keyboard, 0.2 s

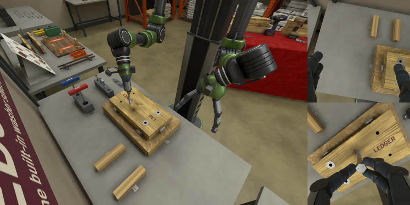R -121 470 521, 1 100 1, -27 -1 96, 10, tips 0 -12 145, 12 16 146, -12 14 146. L 159 392 301, -30 88 -36, -77 0 64, 126, tips 0 75 145, 12 -73 147, -12 -74 147. Base. Camera 1525, 1 73 68, 100 -2 0

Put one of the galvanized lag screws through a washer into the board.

R> d30 r1 s34 e1 x10
